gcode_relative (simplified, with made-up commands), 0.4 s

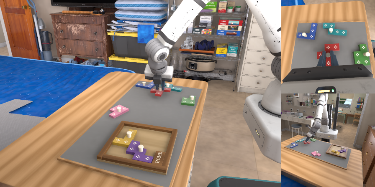R 528 -99 61, -5 -51 -86, -99 12 -2, 14. Camera 475 838 462, 13 -90 -42, -99 -15 0

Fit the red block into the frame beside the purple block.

G91 G1 X3.2 Y44.1 Z32.2 A0.8 B-1.7 C13.5 S0.1
